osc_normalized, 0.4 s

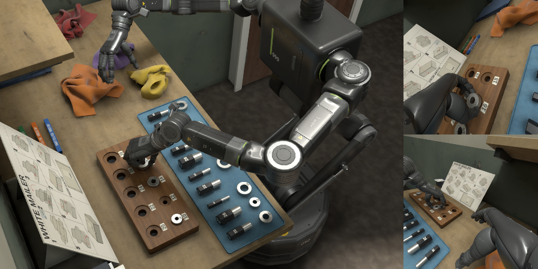R 526 -273 168, -3 46 -89, 93 34 15, 96, tips 15 -12 123, 21 106 124, 4 106 125, -13 107 122, -28 104 102. L 597 3 52, 2 -1 -100, -81 58 -2, 30, tips 15 -24 124, 24 -68 125, 6 -68 125, -10 -43 56, -22 -42 51. Base. Camera 920 840 1227, -35 -55 -76, -86 51 3

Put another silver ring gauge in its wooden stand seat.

[0.000, 0.000, 0.000, 0.000, 0.000, 0.000, -1.00, 0.000, 0.000, 0.000, 0.000, 0.000, 0.000, 0.000, 0.000, 0.000, 0.000, 0.000, 0.000, 0.000, 0.000, 0.000, 0.000, 0.001, -0.035, 0.000, 0.000, 0.000, 0.69, 0.000, 0.000, 0.000, 0.000, 0.000, 0.000, 0.000, 0.000, 0.000, 0.000, 0.000, 0.000, 0.000, 0.000, 0.000, 0.000, 0.000, 0.000]
